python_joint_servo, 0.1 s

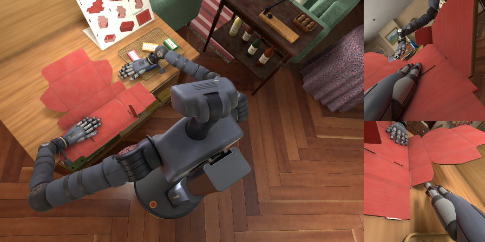R joints 45 24 -47 78 78 -63 -46, 574 -47 783, 3 15 -99, 25 96 15, 29, tips 55 104 74, 27 144 96, 4 153 102, -18 145 97, -40 123 85. L joints 30 73 -70 82 160 -56 -121, 399 334 725, 10 -44 -89, -21 87 -45, 28, tips 49 -106 74, 27 -144 96, 5 -154 101, -17 -144 96, -40 -123 85. Torso joints 644. Base. Camera -81 271 1917, 24 -32 -91, -52 -84 16
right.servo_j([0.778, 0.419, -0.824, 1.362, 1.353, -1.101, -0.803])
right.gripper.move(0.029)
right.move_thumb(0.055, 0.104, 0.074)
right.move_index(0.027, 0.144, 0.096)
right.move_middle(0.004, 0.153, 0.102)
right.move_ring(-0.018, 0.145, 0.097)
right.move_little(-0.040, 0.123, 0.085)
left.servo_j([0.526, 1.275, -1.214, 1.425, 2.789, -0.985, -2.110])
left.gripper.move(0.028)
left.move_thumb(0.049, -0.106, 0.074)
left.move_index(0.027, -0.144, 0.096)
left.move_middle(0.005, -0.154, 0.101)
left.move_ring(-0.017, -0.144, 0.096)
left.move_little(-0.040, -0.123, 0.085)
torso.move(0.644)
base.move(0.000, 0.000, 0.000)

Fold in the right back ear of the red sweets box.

right.servo_j([0.808, 0.341, -0.859, 1.324, 1.283, -1.079, -0.732])
right.move_thumb(0.056, 0.104, 0.074)
right.move_index(0.027, 0.143, 0.097)
right.move_middle(0.004, 0.154, 0.102)
right.move_little(-0.040, 0.122, 0.086)
left.servo_j([0.530, 1.272, -1.224, 1.427, 2.763, -0.967, -2.101])
left.gripper.move(0.013)
left.move_thumb(0.048, -0.106, 0.074)
left.move_index(0.027, -0.140, 0.100)
left.move_middle(0.005, -0.149, 0.107)
left.move_ring(-0.017, -0.142, 0.100)
